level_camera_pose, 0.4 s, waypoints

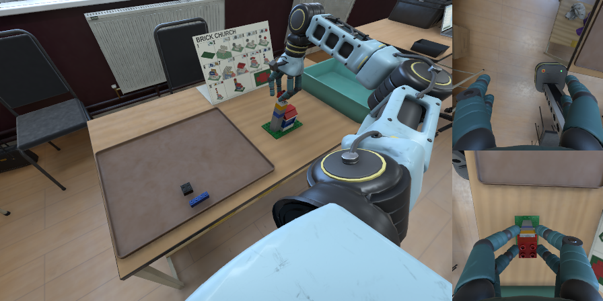R 192 369 569, -8 100 -3, -56 -2 83, 22, tips 19 -19 131, 19 19 132, -19 21 132, -19 -21 131. L -483 243 -65, 0 100 0, 72 0 70, 112, tips 19 66 131, 19 -66 131, -19 -66 131, -19 66 131. Head -44 50. Camera 558, 0 77 64, 100 0 0
R548592392492600497444498583022t500500500i500500500m500500500r500500500 L379561234500600500572500570112t500500500i500500500m500500500r500500500 E500500

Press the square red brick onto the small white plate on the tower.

R549595393493600497444498583022m500479492r500521492
